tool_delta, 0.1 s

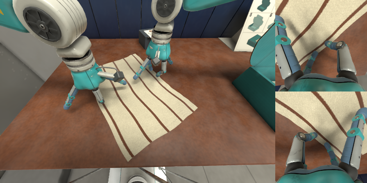R 72 256 309, -1 100 1, -52 -2 86, 30, tips 0 -22 123, 94 0 110, 0 22 123, -93 0 111. L -131 259 183, -1 100 -1, 53 -1 -85, 31, tips 0 22 123, 96 0 108, 0 -22 123, -96 0 108. Base. Head 0 52. Camera 287, 0 79 61, 100 0 0

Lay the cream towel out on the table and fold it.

R501499505500500500499t500500500i503500498m500500500r496500496 L501501505500500500501t500501499i500500500m500500500r500500501 B500500500 E500500
